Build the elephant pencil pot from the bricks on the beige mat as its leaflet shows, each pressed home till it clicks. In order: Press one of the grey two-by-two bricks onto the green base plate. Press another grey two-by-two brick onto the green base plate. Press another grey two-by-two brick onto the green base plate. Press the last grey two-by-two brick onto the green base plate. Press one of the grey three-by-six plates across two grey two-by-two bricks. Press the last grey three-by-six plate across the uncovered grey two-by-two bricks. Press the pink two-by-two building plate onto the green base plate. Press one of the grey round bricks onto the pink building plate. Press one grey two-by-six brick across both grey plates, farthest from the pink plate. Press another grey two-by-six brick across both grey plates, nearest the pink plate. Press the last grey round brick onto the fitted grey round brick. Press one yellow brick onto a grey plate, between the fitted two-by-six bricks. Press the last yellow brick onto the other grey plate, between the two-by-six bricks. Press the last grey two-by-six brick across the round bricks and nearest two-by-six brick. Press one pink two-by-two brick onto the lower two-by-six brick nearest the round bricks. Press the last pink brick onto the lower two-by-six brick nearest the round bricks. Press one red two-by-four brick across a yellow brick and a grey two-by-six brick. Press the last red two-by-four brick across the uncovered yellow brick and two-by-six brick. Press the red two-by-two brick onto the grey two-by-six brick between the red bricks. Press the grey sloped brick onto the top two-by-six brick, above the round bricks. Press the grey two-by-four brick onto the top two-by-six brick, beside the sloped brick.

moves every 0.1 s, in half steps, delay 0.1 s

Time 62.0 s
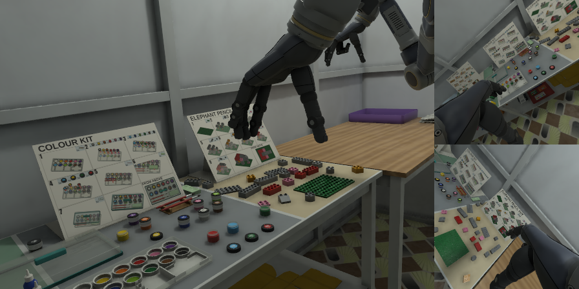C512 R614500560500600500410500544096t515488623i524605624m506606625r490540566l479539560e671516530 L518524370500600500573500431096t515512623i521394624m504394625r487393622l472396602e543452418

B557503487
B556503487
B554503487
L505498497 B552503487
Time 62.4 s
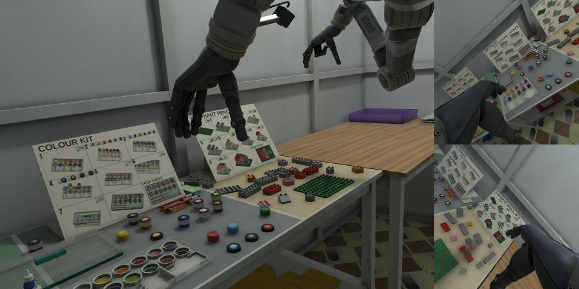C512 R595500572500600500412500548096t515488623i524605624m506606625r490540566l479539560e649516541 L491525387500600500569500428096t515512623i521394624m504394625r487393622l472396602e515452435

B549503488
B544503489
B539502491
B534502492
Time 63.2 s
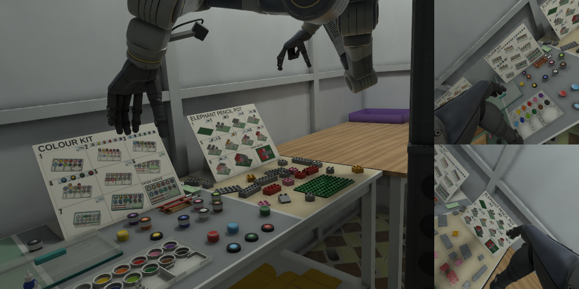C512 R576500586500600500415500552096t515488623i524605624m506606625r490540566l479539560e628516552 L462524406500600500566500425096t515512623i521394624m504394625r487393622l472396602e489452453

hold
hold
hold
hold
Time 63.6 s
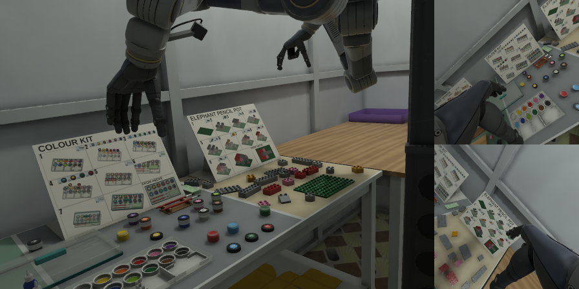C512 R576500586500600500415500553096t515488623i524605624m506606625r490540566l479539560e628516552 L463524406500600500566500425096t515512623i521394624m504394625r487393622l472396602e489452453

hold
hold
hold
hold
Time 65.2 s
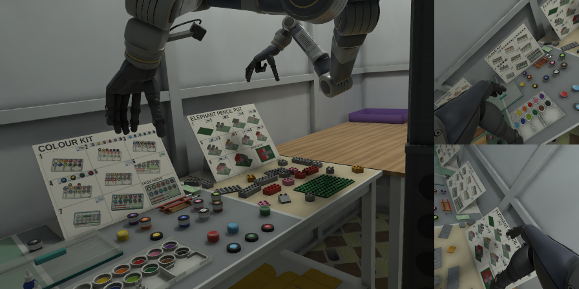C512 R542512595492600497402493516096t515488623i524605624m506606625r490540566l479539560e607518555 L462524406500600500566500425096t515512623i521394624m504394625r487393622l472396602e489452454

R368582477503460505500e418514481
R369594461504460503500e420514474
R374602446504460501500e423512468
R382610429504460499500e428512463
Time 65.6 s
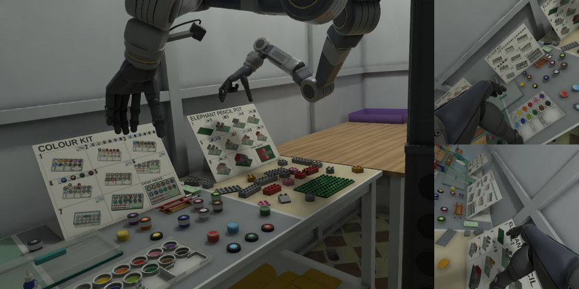C512 R513531590492599494401491486096t515488623i524605624m506606625r490540566l479539560e589521552 L462524406500600500566500425096t515512623i521394624m504394625r487393622l472396602e489452453

R396612418507460497500e435512458
R412610409507460497500e442512456
R429604406507464497500e450510457
R445598407507468497500e459510459
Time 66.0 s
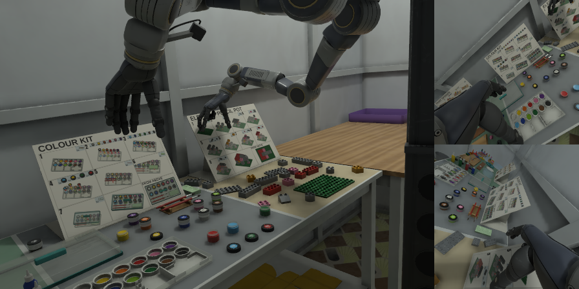C512 R492556572496600496410495456096t515488623i524605624m506606625r490540566l479539560e575523543 L462524406500600500566500425096t515512623i521394624m504394625r487393622l472396602e489452453

R460586414505470497500e466506465
R474572425505474497500e471504470
R483554442504480499500e478502475
R490538457502486500500e485502483
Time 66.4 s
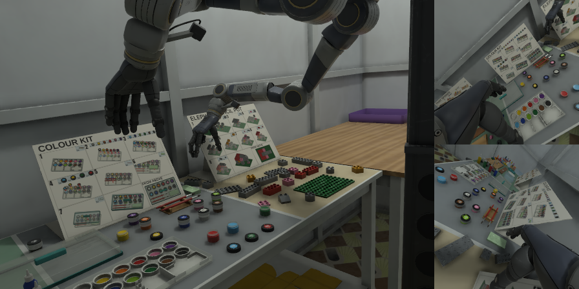C512 R483574555500600499422500438096t515488623i524605624m506606625r490540566l479539560e568525535 L462524406500600500566500425096t515512623i521394624m504394625r487393622l472396602e489452453

R497520475500492500500
hold
hold
hold
hold
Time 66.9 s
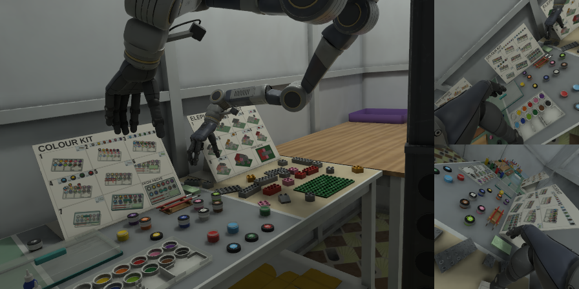C512 R482578550500600500425500434096t515488623i524605624m506606625r490540566l479539560e566526532 L462524406500600500566500425096t515512623i521394624m504394625r487393622l472396602e489452453

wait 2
R504498499
hold
R504498499
hold
R502498498
R502502498t500504501i500493501m500496500
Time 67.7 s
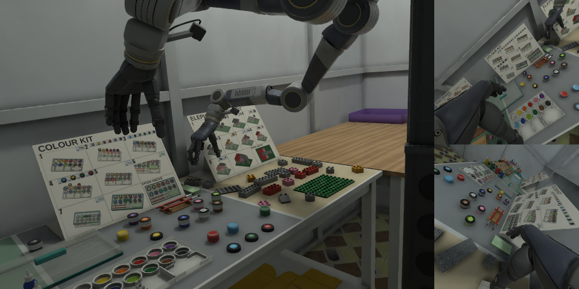C512 R483578550500600500425500434096t515488623i524605624m506606625r490540566l479539560e566526532 L462524406500600500566500425096t515512623i521394624m504394625r487393622l472396602e489452453

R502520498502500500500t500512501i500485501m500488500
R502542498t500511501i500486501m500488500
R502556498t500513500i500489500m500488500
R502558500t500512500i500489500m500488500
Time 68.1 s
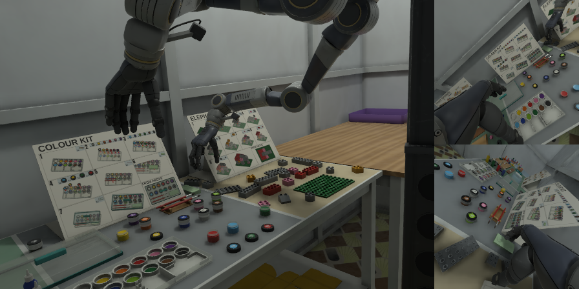C512 R483584550500600500425500434079t515499624i524591626m506595625r490540566l479539560e566526532 L462524406500600500566500425096t515512623i521394624m504394625r487393622l472396602e489452453

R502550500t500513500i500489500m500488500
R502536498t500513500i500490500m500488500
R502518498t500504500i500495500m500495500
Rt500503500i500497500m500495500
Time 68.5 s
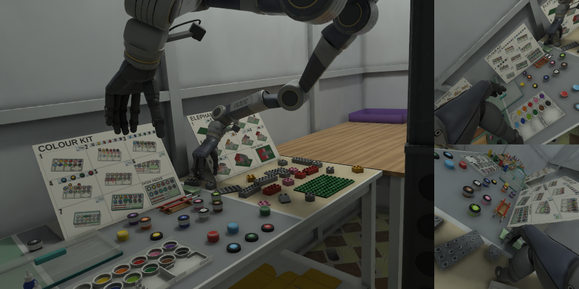C512 R483594550500600500425500434050t515514624i524578626m506580625r490540566l479539560e564524532 L462524406500600500566500425096t515512623i521394624m504394625r487393622l472396602e489452453

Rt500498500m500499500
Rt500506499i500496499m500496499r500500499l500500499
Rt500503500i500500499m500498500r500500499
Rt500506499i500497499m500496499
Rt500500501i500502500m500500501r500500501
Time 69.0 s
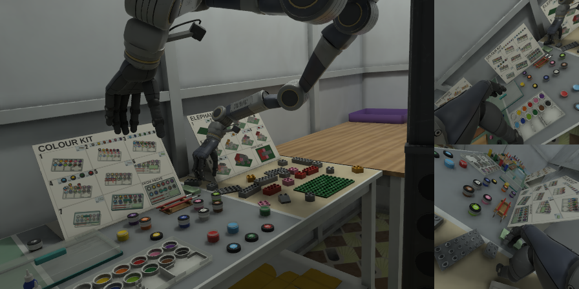C512 R483594550500600500425500434043t515518624i524575625m506576625r490540566l479539559e563524532 L462524406500600500566500425096t515512623i521394624m504394625r487393622l472396602e489452453

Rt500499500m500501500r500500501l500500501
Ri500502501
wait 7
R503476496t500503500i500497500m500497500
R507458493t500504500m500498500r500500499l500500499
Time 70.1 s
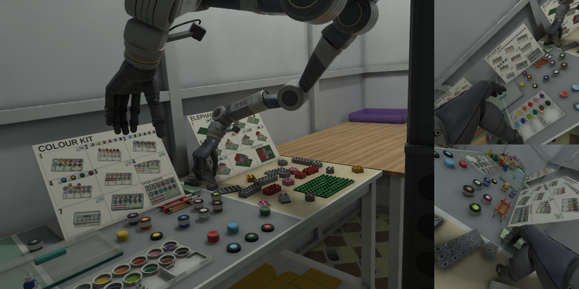C512 R483594550500600500425500434044t515517624i524576626m506577625r490540567l479539560e564525531 L462524406500600500566500425096t515512623i521394624m504394625r487393622l472396602e489452453

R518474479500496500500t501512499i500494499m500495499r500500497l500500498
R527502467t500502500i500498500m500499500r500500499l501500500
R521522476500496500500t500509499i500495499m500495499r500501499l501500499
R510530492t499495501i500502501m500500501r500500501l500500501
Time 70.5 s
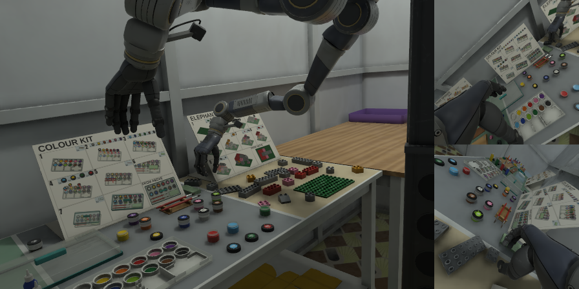C512 R485590546500600500426500433032t516525624i524571625m506573625r490540565l479539559e569529529 L462524406500600500566500425096t515512623i521394624m504394625r487393622l472396602e489452453

R502520498i500502500r500500501
Rl500500501
Rt500498500
hold
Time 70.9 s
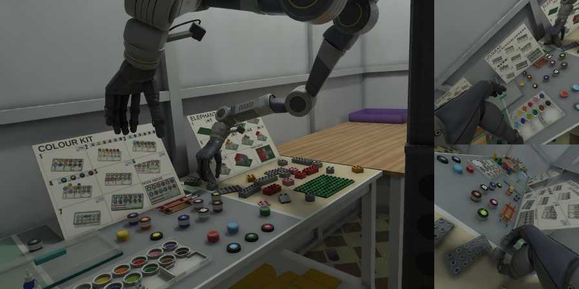C512 R486595545500600500427500432037t515521625i524573625m506573625r490540566l479539560e569530528 L462524406500600500566500425096t515512623i521394624m504394625r487393622l472396602e489452453

R502502498
R502522498
R500540500
R500544500
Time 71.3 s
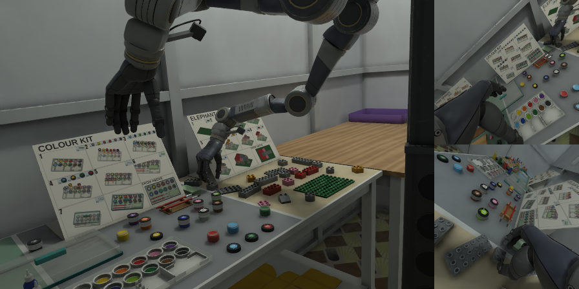C512 R486597545500600500427500432037t515521624i524573625m506573625r490540566l479539560e568529528 L462524406500600500566500425096t515512623i521394624m504394625r487393622l472396602e489452453

R500538498
R500520498
R504508499500500500500
Rm500501500
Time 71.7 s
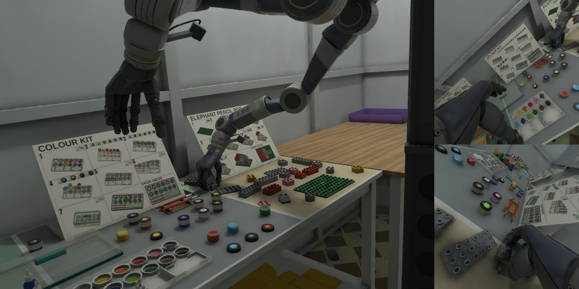C512 R486603545500600500427500432038t516520624i524573625m506572625r490540566l479539560e564526529 L463524406500600500566500425096t515512623i521394624m504394625r487393622l472396602e489452453

hold
R507506497t499501500m501501500
R506496499
R506488499t499505500i500497500m500497500
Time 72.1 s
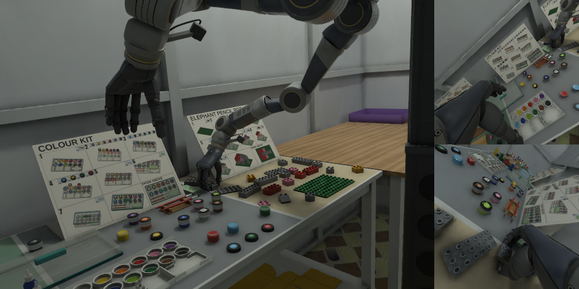C512 R486603545500600500427500432038t516520624i524573625m506573625r490540566l479539560e564526529 L462524406500600500566500425096t515512623i521394624m504394625r487393622l472396602e489452454

R502486498t500505500i500490500m500495500
Rt500505500i500496500
Rt500504500i500495500m500495500
R504498499t500499500i500501500m500495500
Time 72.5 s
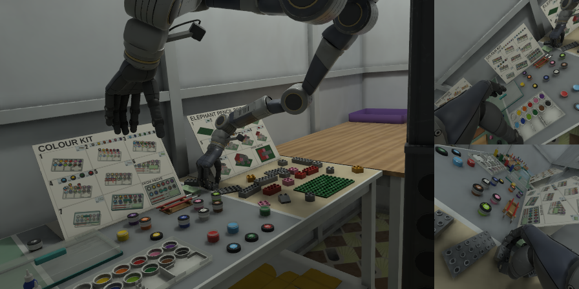C512 R486602545500600500427500432030t515524625i524568626m507569625r490540566l479539560e566527529 L462524406500600500566500425096t515512623i521394624m504394625r487393622l472396602e489452453

Rt501507498i499495499m500497499
Rt502522493i499489497m499492496r500500498l500500498
Rt503536487i498483495m499486494r500500497
R502496498t504537486i498482494m499484493l501500497
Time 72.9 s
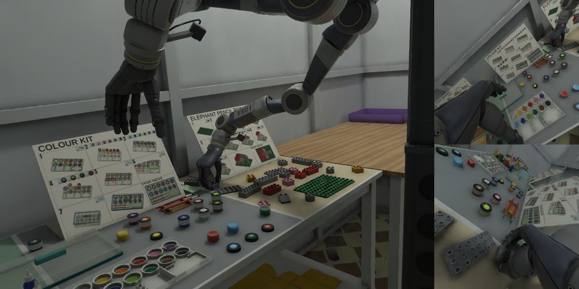C512 R486602545500600500427500432027t515525624i524567625m506567625r490540566l479539559e566528529 L462524406500600500566500425096t515512623i521394624m504394625r487393622l472396602e489452453

R502490498t504536485i497481493m499483492r500500497
R502480498t504535486m499483493r500500497l501501497
R502464498t504533487i498482494m499484493
R505454497500502500500t503531488i498483494m500485494r500500497l500500498
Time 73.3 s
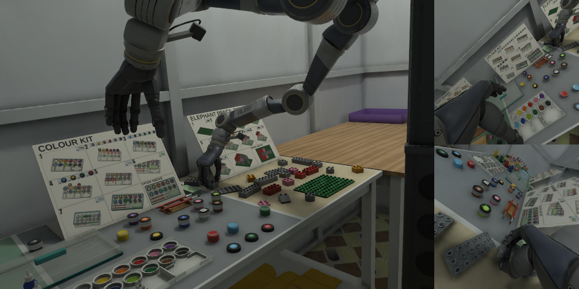C512 R486600545500600500427500432025t515527624i523567625m506567625r490540562l479539556e567528529 L462524406500600500566500425096t515512623i521394624m504394625r487393622l472396602e489452453

R515458489500510500500t503529490i498484495m500486495l500500498
R523464478500518500500t503527491i498485496m500487496r500501497l500500498
R526468473500522500500t503525492i499486496m500488496l500501498
R528470471500524500500t502524492l500501498
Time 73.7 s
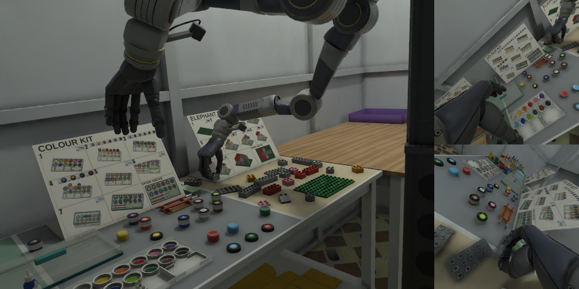C512 R488591543500600500422500438026t515526624i523567625m506567625r490540559l479540553e574534525 L462524406500600500566500425096t515512623i521394624m504394625r487393622l472396602e489452453

R541482457500534500500t502523493i499487496m499489496r499501499
R554492444500548500500t502522493i498488496l500501499
R560496435498554500500t502521494m499490496r500501499
R560498435498554500500r500501499
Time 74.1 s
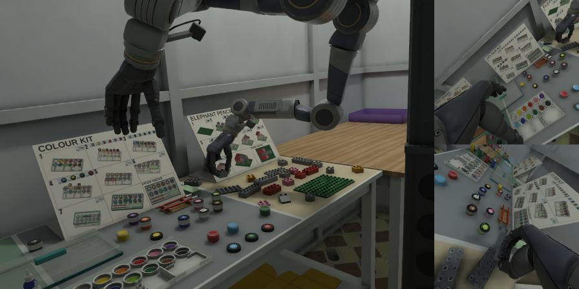C512 R497587534500600500408500461026t515526624i524567625m506567625r490541557l478541551e589542512 L462524406500600500566500425096t515512623i521394624m504394625r487393622l472396602e489452453

R560500437500554500500t502523493i499487497m500489496
R560500437500554500500t502525492m500489496r500501499
R561500439500554498500t503526491i498486496m500488495
R567500442500554498500
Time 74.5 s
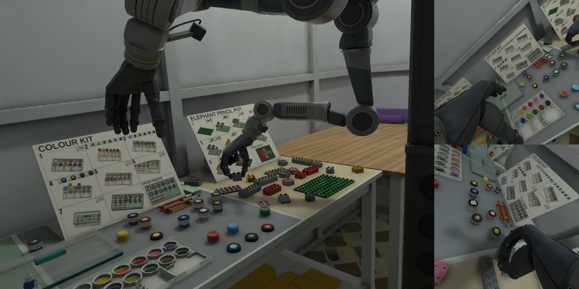C512 R510587520500600500400500501026t515526624i524566626m506567625r490542556l478542551e609544496 L462524406500600500566500425096t515512623i521394624m504394625r487393622l472396602e489452454

R579500455500554500500
R590500471500552500500e583464435
R599498494500546500500
R604498513500538500500
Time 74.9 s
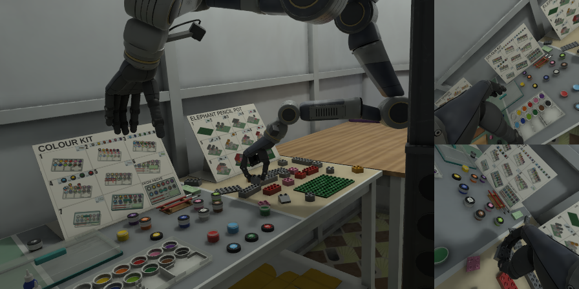C512 R529586509500600500410500544026t515526624i523566626m507567625r490543556l478542551e632535479 L462524406500600500566500425096t515512623i521394624m504394625r487393622l472396602e489452454

R604502529500530500500
R603502537500526500500
R602504539500526498500
R598510538500524498500
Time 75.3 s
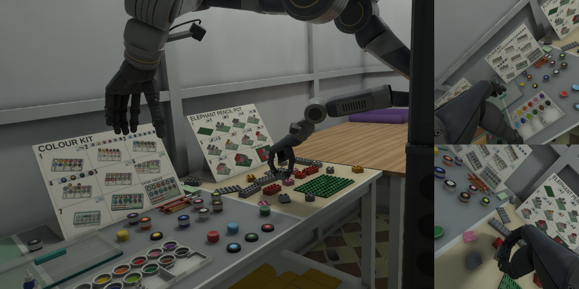C512 R549586515499600500421499562026t515526624i523566626m507567625r490543556l478542551e642526469 L462524406500600500566500425096t515512623i521394624m504394625r487393622l472396602e489452454

R585526532500520500500
R569540524500516500500
R540546514500510498500
R513544505
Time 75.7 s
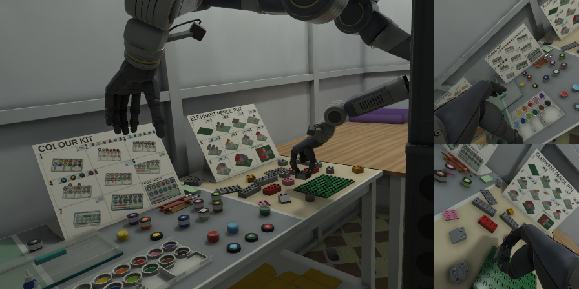C512 R568592522499600500432500573026t515526624i523566626m507567625r490543556l478542551e649517463 L462524406500600500566500425096t515512623i521394624m504394625r487393622l472396602e489452454

R502526502
R502508500
R502500498
hold
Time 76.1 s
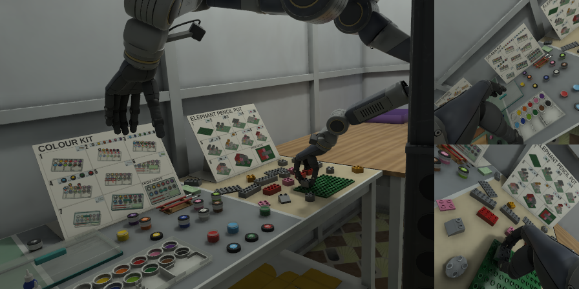C512 R569598523500600500433500574026t515526624i523566626m507567625r490543556l478542551e647518463 L462524406500600500566500425096t515512623i521394624m504394625r487393622l472396602e489452454

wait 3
Rt502525492m499489496
hold
hold
R499500504500504502500
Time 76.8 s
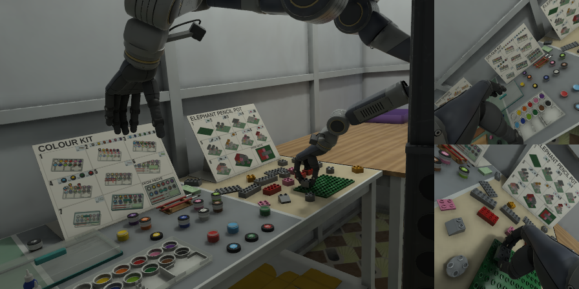C512 R569598523500600500433500574026t514526624i523566626m506567625r490543556l478542551e647518462 L462524406500600500566500425096t515512623i521394624m504394625r487393622l472396602e489452454

R498502508499508504500
R499504506499508504500t503524493i499487496
R502504502
R502504498
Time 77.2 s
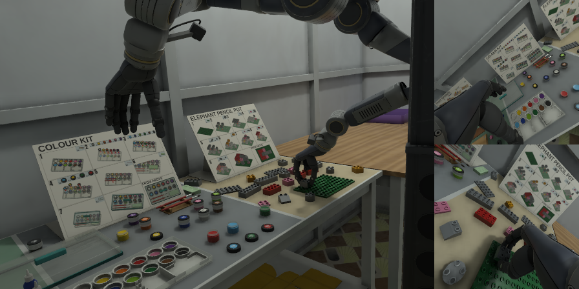C512 R568599524498600500436499577026t514526624i524566626m506567625r490543556l478542551e646518461 L462524406500600500566500425096t515512623i521394624m504394625r487393622l472396602e489452454

R502504498
R502504500
R502506500
R502512500
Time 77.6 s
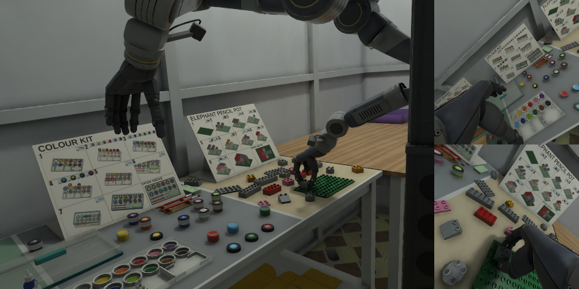C512 R569600524498600500436499577026t514525624i524566625m506567625r490543556l478542551e645519461 L462524406500600500566500425096t515512623i521394624m504394625r487393622l472396602e489452454

R502518498
R502522498
R502524498t503526491
Rt503528491m500489496
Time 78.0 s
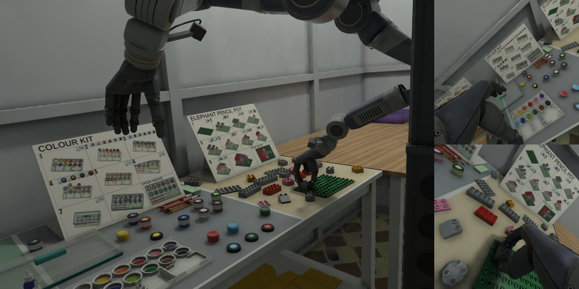C512 R568601524498600500436498577026t514525624i524565625m506566625r490543556l478542551e644519461 L463524406500600500566500425096t515512623i521394624m504394625r487393622l472396602e489452454

R504522499t504530490i498487496m499488496
Rt504532488i498485495m499486495
Rt504533488
hold
R504522499i498485495
hold
R504514499
R504508499t504531489i498486495m500487495
R504504499
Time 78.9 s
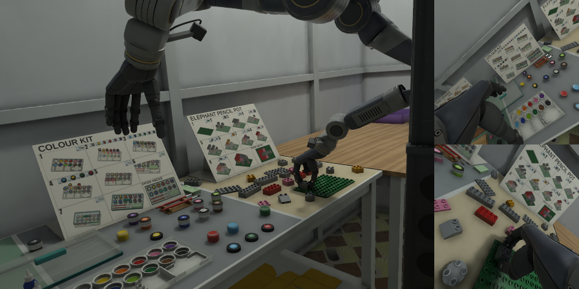C512 R568601524498600500436499577025t514525624i524565625m506566624r490543556l478542551e644520462 L463525406500600500566500425096t515512623i521394624m504394625r487393622l472396602e489452454

R504500499t503525492i499489496m500490496
Rt501510498i500496499m500496499
Rt500499500i500501500m499500500
Rt500498500i500501500m499501500
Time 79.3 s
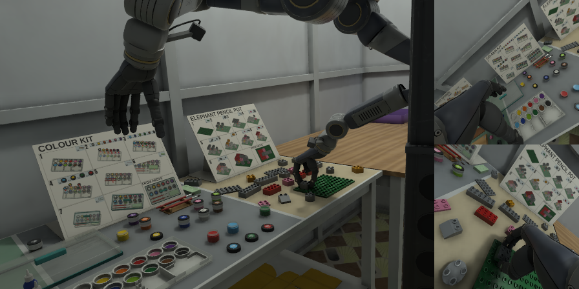C512 R568601524498600500436499577028t514524624i524567625m506567625r490543556l478542551e645519461 L462524406500600500566500425096t515512623i521394624m504394625r487393622l472396602e489452454

Rt500497500i500502500m500503500
Rt500496500i500504500m500504500
Rt500496500i500506500m500506500r500498503l500499501
Rt501497500m500504500r500498506l501498505
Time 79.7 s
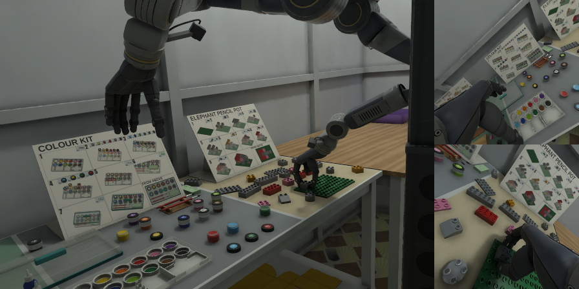C512 R569601524498600500436499577034t514521624i524570625m506571625r490543556l478542551e645519461 L462524406500600500566500425096t515512623i521394624m504394625r487393622l472396602e489452454

R500496500t501498500i500504500m501503500r500500505l500499504
R500474502t501498500i500503500m501503500r500500503l500499503
R501452506r500500502l501498503
R494446531500498500500i500502500
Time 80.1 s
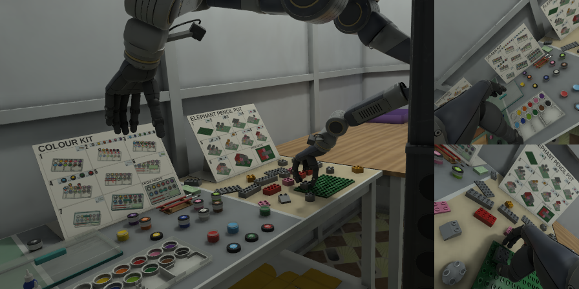C512 R568597524498600500436499577042t515518624i524575625m507575625r490541561l478540555e645519461 L462524406500600500566500425096t515512623i521394624m504394625r487393622l472396602e489452454

R486452560r500500502l501499502
R477468581500498498500r500500502l500500501
R475486591500498498500
R475496595500498500500r500500502l500501501
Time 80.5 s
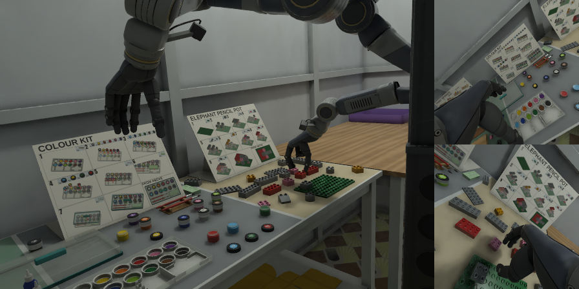C512 R565588538499600500435500576044t515517624i524576625m507576625r490541564l479538558e646524471 L462524406500600500566500425096t515512623i521394624m504394625r487393622l472396602e489452454

R475500593500498500500
R477506583502498498500l500501501
R481512572502498498500r500499501
R488522549
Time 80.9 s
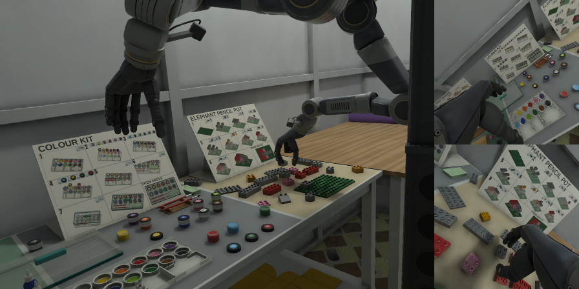C512 R559589557500600500434500575044t515517624i524576625m507576625r490541565l479539559e634536483 L462524406500600500566500425096t515512623i521394624m504394625r487393622l472396602e489452454

R495530524
R501522506
hold
hold
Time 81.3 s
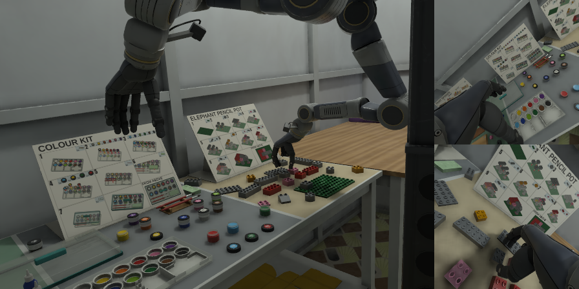C512 R557594562500600500434500575044t515517624i524576625m507576625r490540566l479539559e628539486 L462524406500600500566500425096t515512623i521394624m504394625r487393622l472396602e489452454

hold
R502518500
R504534501
R504534499
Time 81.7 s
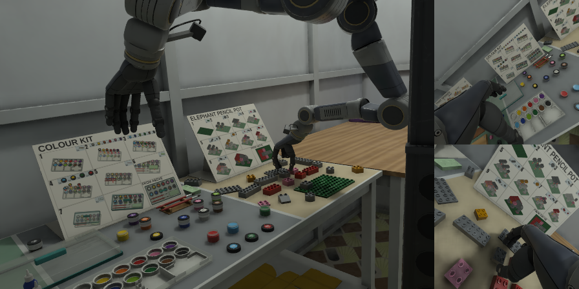C512 R558597562500600500434500575044t515517624i524576625m507576625r490540566l479539559e628539486 L462524406500600500566500425096t515512623i521394624m504394625r487393622l472396602e489452454

R504526499
R502516498500498500500
hold
hold
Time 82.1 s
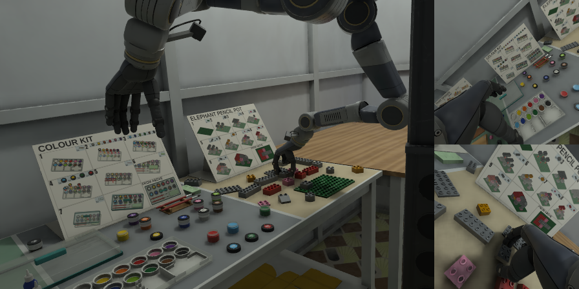C512 R558602562500600500433500574044t515517624i524576625m507576625r490540566l479539559e627539486 L462524406500600500566500425096t515512623i521394624m504394625r487393622l472396602e489452454

Rt500504500i500496500m500496500
Rt500512500i500489500m500489500
Ri500489500m500489500
Rt500502500i500499500m500499500
Rt501513497i499495499m499495498r500501498l500500499
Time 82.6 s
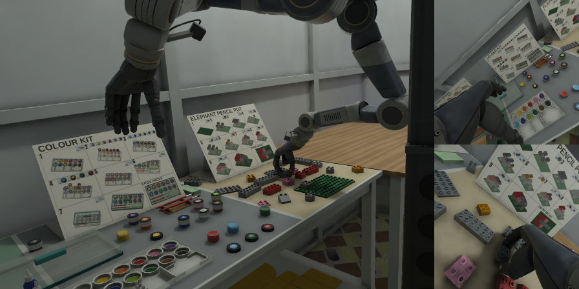C512 R558602562500600500433500574029t515525624i524568625m507568625r490540566l479539559e627539486 L462524406500600500566500425096t515512623i521394624m504394625r487393622l472396602e489452454

Rt503528490i498488496m499489495r500500497l500500497
R502498500t504535485i498482494m499483493l501500497
R502490500t504533486r500500497
R502480498t504533487i498480494m499481493r500500497l501501498
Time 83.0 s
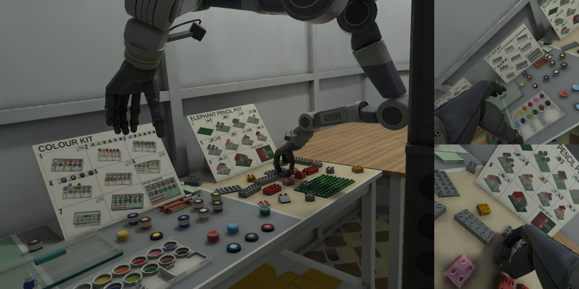C512 R558602562500600500433500574026t515528623i524569625m506569625r491540564l479539557e627539486 L462524406500600500566500425096t515512623i521394624m504394625r487393622l472396602e489452454

R503472496l500500498
R508468491t504533486i497481494r499500497l500500498
R524466470t503532487i497483494m500484493l500500498
R544466446t503529489i498484495m500485494r500501497l500501498
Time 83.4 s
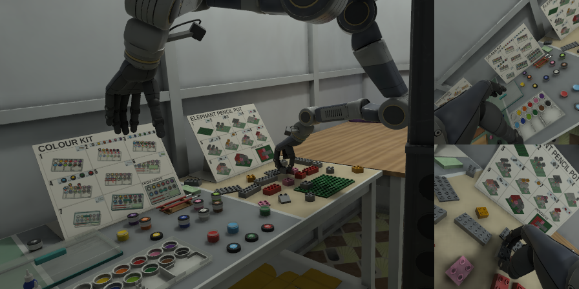C512 R559596562500600500433500574025t515527624i524568625m506568625r490540561l479540555e629538485 L462524406500600500566500425096t515512623i521394624m504394625r487393622l472396602e489452454

R554476433t503527490i498485495m500486494l500501498
R557488428t502526491i498486496m499487495r500501498l500501498
R555496428t502525491
R555502430i499487496r499501499l500501499
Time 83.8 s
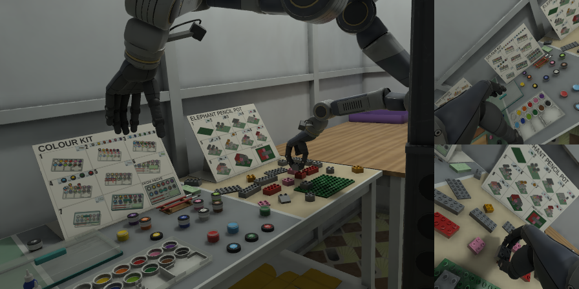C512 R571591546500600500433500574026t515527624i523568625m506568625r490541557l478541552e647525473 L463524406500600500566500425096t515512623i521394624m504394625r487393622l472396602e489452454

R549512439
R541520449i499486496m500487495r500501499
R524528470t502527491r500501499
R511534488r500502499
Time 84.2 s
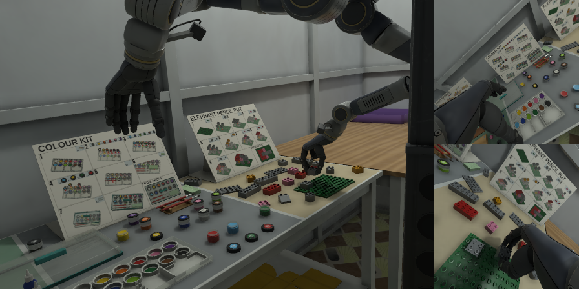C512 R580593535500600500433500574026t515527624i524568625m506568625r490542557l478542551e652516466 L462524406500600500566500425096t515512623i521394624m504394625r487393622l472396602e489452454

R502522498
hold
hold
hold
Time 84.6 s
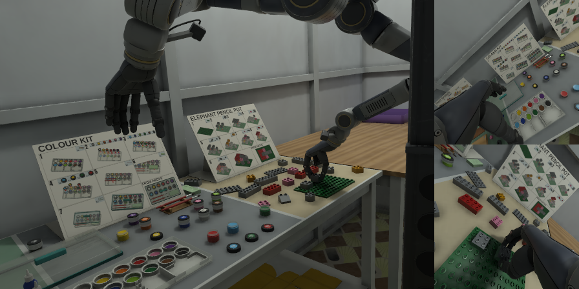C512 R581598534500600500433500574026t514527624i524568625m506568625r490543556l478542551e652516466 L462524406500600500566500425096t515512623i521394624m504394625r487393622l472396602e489452454

hold
hold
hold
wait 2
R502504500
